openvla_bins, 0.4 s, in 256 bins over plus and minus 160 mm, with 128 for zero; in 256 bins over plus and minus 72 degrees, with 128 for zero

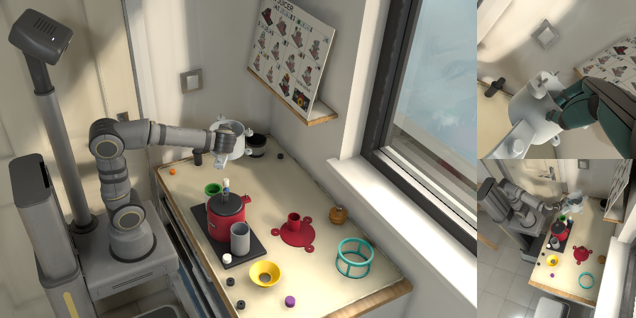R -45 -52 1514, 3 48 88, 5 -88 48, 0, tips 13 36 103, 18 45 105, 4 45 106. Base. Camera 1177, 0 -78 -62

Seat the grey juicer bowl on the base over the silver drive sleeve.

128 128 128 128 128 128 1 128 128 128 128 128 128 128 128 128 125 37 127
